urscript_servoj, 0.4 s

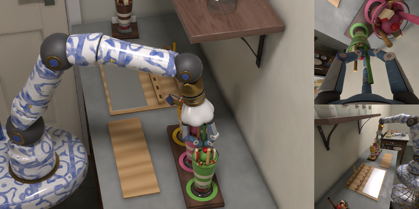R joints 29 20 7 77 -3 70 -31, 544 -216 1036, 20 -9 -98, 97 16 19, 7, tips 0 -12 146, 10 6 146, -10 6 146. Torso joints 423. Base. Camera 207 -1151 2053, 16 73 -67, 98 -21 0
servoj([0.5143, 0.3504, 0.1287, 1.3519, -0.0496, 1.2196, -0.5398])
rq_move(242)
set_thumb([0.000, -0.012, 0.146])
set_index([0.010, 0.006, 0.146])
set_middle([-0.010, 0.006, 0.146])
set_torso([0.423])
set_base([0.000, 0.000, 0.0000])

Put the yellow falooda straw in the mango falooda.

servoj([0.5163, 0.3419, 0.1291, 1.3573, -0.0467, 1.2139, -0.5416])
rq_move(228)
set_thumb([0.000, -0.018, 0.146])
set_index([0.015, 0.009, 0.146])
set_middle([-0.015, 0.009, 0.146])
set_base([0.000, 0.000, 0.0001])
